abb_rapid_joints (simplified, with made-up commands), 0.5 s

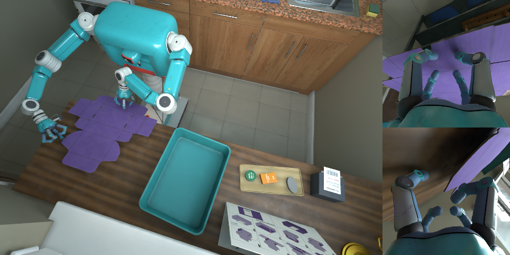R joints 67 45 -51 58 116 -48 -56, 691 -187 59, 41 73 -54, 28 46 84, 55, tips 0 -49 123, 19 0 91, 0 19 91, -19 0 91. L joints 75 23 -73 123 51 -98 45, 353 1 6, 35 -13 -93, -39 88 -27, 45, tips 0 30 123, 29 0 123, 0 -29 123, -29 0 123. Torso joints 304. Base. Camera 796 581 991, -39 -13 -91, -32 95 1
T_ROB_R: MoveAbsJ [66.7,44.6,-50.9,57.6,116.2,-48.3,-56.1], v10, fine, tool0;
T_ROB_R: g_MoveTo 55.2;
T_ROB_R: Set_thumb [0.0,-49.3,122.6];
T_ROB_R: Set_index [19.1,0.0,91.0];
T_ROB_R: Set_middle [0.0,19.4,91.1];
T_ROB_R: Set_ring [-19.3,0.0,90.7];
T_ROB_L: MoveAbsJ [74.9,23.2,-72.6,123.2,51.2,-97.5,45.0], v10, fine, tool0;
T_ROB_L: g_MoveTo 45.4;
T_ROB_L: Set_thumb [0.0,29.6,123.2];
T_ROB_L: Set_index [29.3,0.0,123.1];
T_ROB_L: Set_middle [0.0,-29.2,123.1];
T_ROB_L: Set_ring [-29.3,0.0,123.1];
Set_torso [304.0];
Set_base [0.0,0.0,0.0];

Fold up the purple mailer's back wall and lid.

T_ROB_R: MoveAbsJ [66.4,42.6,-50.0,57.9,116.1,-47.0,-56.6], v20, fine, tool0;
T_ROB_R: g_MoveTo 56.7;
T_ROB_R: Set_thumb [0.0,-50.2,122.5];
T_ROB_R: Set_index [19.2,0.0,90.9];
T_ROB_R: Set_middle [0.0,19.5,91.1];
T_ROB_R: Set_ring [-19.2,0.0,91.5];
T_ROB_L: MoveAbsJ [74.9,23.3,-72.7,123.2,51.1,-97.4,44.9], v10, fine, tool0;
T_ROB_L: g_MoveTo 46.6;
T_ROB_L: Set_thumb [0.0,30.4,123.5];
T_ROB_L: Set_index [29.6,0.0,123.2];
T_ROB_L: Set_middle [0.0,-29.6,123.2];
T_ROB_L: Set_ring [-29.6,0.0,123.2];
